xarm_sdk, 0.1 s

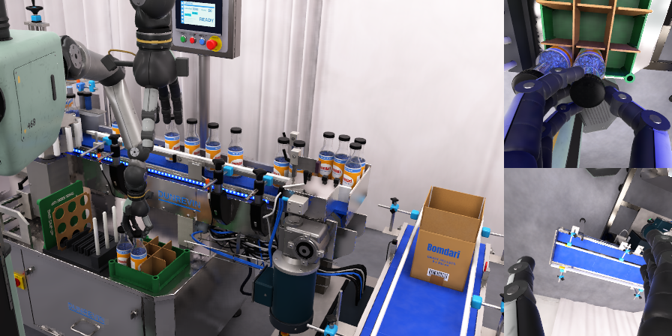R 446 -190 839, 0 0 -100, 0 100 0, 126, tips 0 -75 145, 23 74 147, 0 74 147, -23 74 147. L 189 471 198, -3 4 -100, 92 -39 -4, 34, tips 0 26 144, 23 -14 146, 0 -26 146, -23 -10 146. Base. Camera 660 -1035 1146, -4 91 -40, 100 6 4
right.set_servo_cartesian([446.0, -189.6, 839.5, 179.8, 0.1, 180.0])
right.set_gripper_position(850)
right.move_thumb(0.0, -75.3, 145.1)
right.move_index(23.0, 73.6, 146.7)
right.move_middle(0.0, 73.6, 146.7)
right.move_ring(-23.0, 73.6, 146.7)
left.set_servo_cartesian([189.3, 471.1, 198.4, -177.4, -1.2, 66.7])
left.set_gripper_position(229)
left.move_thumb(0.0, 25.9, 144.3)
left.move_index(23.0, -13.6, 146.2)
left.move_middle(0.0, -25.8, 146.5)
left.move_ring(-23.0, -10.1, 145.9)
base.move(0.0, 0.0, 0.0)

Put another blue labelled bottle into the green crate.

right.set_servo_cartesian([445.8, -189.9, 839.5, 179.7, 0.1, 180.0])
left.set_servo_cartesian([189.1, 471.0, 198.2, -177.5, -1.2, 66.7])
left.set_gripper_position(129)
left.move_thumb(0.0, 13.9, 141.3)
left.move_index(23.0, -7.5, 144.2)
left.move_middle(0.0, -17.8, 144.5)
left.move_ring(-23.0, -5.1, 144.9)
